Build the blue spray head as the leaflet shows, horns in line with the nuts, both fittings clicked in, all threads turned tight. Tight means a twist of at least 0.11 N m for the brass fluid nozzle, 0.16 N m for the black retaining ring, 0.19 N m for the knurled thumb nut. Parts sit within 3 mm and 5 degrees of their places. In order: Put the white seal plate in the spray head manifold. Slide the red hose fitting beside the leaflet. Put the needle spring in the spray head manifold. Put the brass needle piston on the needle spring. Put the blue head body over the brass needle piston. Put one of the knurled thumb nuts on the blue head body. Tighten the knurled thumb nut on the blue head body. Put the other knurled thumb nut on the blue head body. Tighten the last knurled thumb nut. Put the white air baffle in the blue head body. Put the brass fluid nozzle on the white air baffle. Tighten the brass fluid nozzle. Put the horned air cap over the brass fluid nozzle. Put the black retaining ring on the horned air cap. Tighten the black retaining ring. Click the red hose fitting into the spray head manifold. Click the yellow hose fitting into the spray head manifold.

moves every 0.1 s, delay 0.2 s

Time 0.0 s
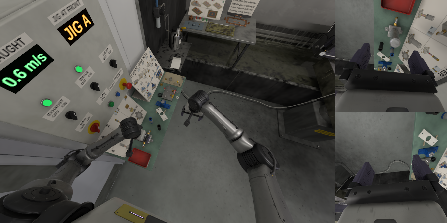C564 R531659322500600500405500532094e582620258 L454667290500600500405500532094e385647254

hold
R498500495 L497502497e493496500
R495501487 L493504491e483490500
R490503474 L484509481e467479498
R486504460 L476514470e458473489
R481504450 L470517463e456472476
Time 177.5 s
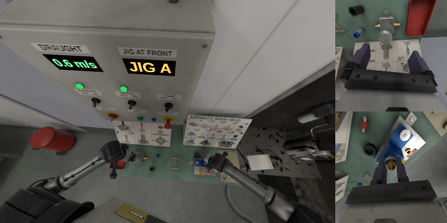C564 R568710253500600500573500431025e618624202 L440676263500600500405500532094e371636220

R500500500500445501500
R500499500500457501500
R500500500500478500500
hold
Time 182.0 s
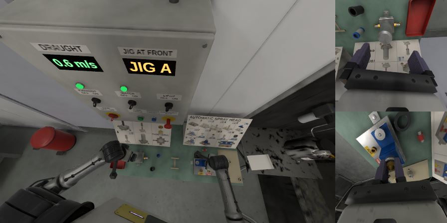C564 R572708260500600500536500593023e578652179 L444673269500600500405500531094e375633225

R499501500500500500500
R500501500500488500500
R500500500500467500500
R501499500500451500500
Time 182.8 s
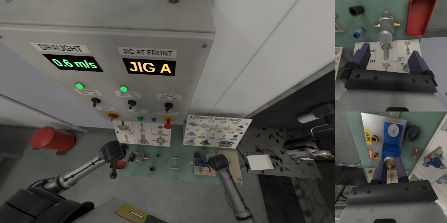C564 R572708260500600500466500594025e591648182 L444673269500600500405500531094e375633225

R500500500500444501500
R500500501500445500500
R500500500500445500500
R500500500500445501500
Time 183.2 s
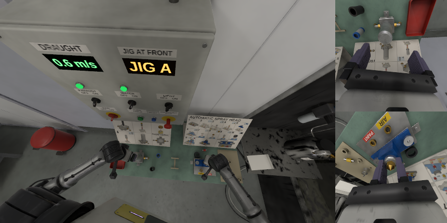C564 R572708260500600500409500541025e603641187 L444673270500600500405500531094e375633225

R500499500500445501500
R500499500500445500500
R500500500500444500500
R500500500500444500500
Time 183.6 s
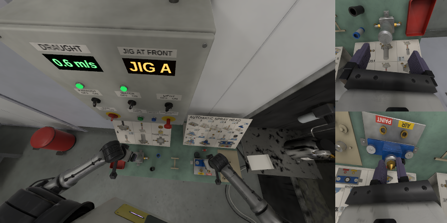C564 R572708260500600500407500463025e612635193 L444673270500600500405500531094e375633225

R501500500500445500500
R500500500500445501500
R500500500500445501500e511485517
R500500500500445500500
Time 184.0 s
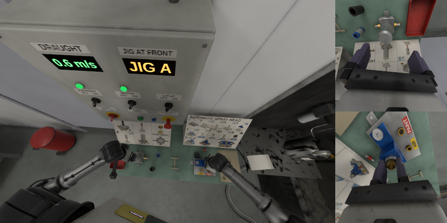C564 R572708260500600500463500407025e617629200 L444673270500600500405500531094e375633225

R500500500501445500500
R500500500500444500500
R500499500500444500500
R500499500500445500500
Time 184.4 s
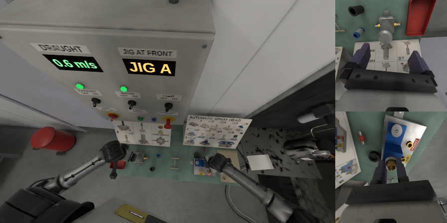C564 R568711253500600500540500409025e617626199 L440676263500600500405500532094e371636220

R500500500500445500500
R500500500500445500500
R500500500500445501500
R500500500500456501500
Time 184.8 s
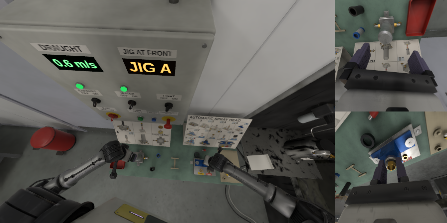C564 R568711253500600500594500466025e619621205 L440676263500600500405500532094e371636220

R500500500500478500500
R500500500500494500500
hold
hold
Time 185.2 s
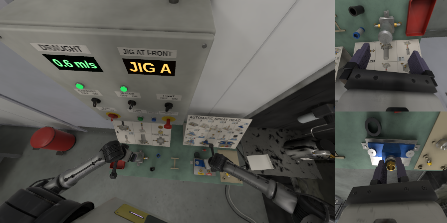C564 R568711253500600500599500515025e620618210 L440676263500600500405500532094e371636220

R500500500500501500483
hold
hold
hold
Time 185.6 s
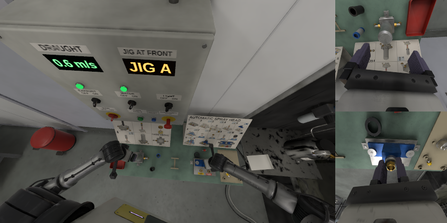C564 R568711253500600500599500515025e620618210 L440676263500600500405500532094e371636220

hold
hold
hold
hold
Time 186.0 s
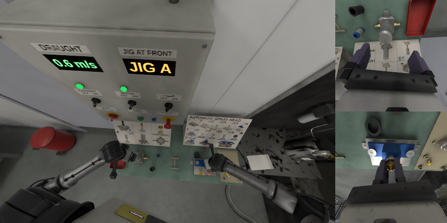C564 R568711253500600500599500514017e620618210 L440676263500600500405500532094e371636220

R500500500500512500500
R500500500500533500500
R500500500500549500500
R500500500500554500500
R500500500500547500500
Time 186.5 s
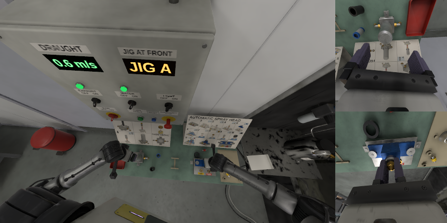C564 R568711253500600500600500493017e620619208 L440676263500600500405500532094e371636220

R499500500500533500500
R499500500500523500500
R499500500500519500500
R499500500500518500500
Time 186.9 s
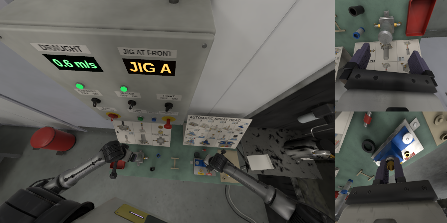C564 R568711253500600500575500434017e618623203 L440676263500600500405500532094e371636220

R499500500500518500500
R499500500500526500500
R499500500500540500500
R499500500499543500500
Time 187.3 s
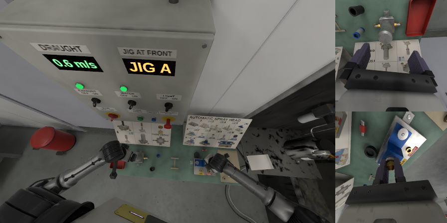C564 R568711253500600500554500416017e617625200 L440676263500600500405500532094e371636220

R499500501499533500500
R499500501500523500500
R499500501500519500500
R499500501500518500500
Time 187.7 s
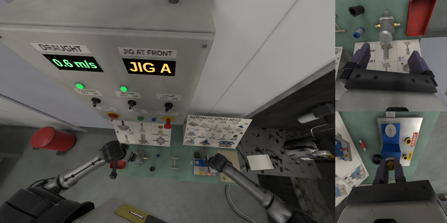C564 R569711253500600500504500400017e615628196 L440676263500600500405500532094e371636220

R499500501500518500500e499502498
R499500501500526500500
R499500501500540500500
R499500501500551500500
